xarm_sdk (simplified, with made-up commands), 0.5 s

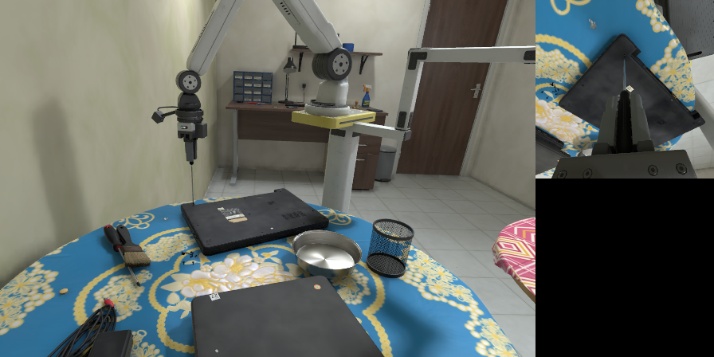R 498 -157 172, 0 0 -100, -83 -55 0, 11. Camera 924 524 401, -69 -64 -34, -69 72 4
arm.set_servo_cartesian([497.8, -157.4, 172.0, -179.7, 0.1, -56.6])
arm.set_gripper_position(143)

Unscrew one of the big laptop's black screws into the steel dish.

arm.set_servo_cartesian([499.9, -157.3, 172.9, -180.1, 0.0, -110.9])
arm.set_gripper_position(0)
